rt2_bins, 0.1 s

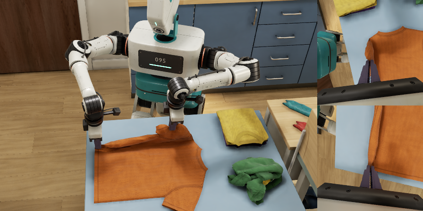R 544 -155 864, -16 -7 -99, 91 37 -17, 4. L 430 125 936, -24 -10 -97, 90 36 -26, 5. Base. Camera 1543 341 2037, -73 -18 -66, -25 97 2

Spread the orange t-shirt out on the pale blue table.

0 122 125 128 129 128 126 254 124 126 128 128 129 126 242 133 128 130
